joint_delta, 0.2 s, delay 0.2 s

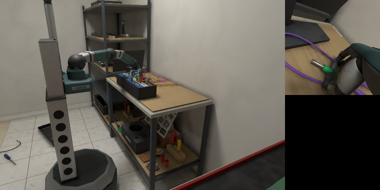R joints -33 81 36 20 7, 732 456 798, 5 12 -99, 89 45 10, 2, tips 18 34 106, 19 58 108, 6 44 64. Torso joints 616. Base. Camera -73 -1338 1339, 40 85 -35, 91 -42 0

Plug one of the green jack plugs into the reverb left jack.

R500471524505500498t500507497i501492496m500500500 B500500500
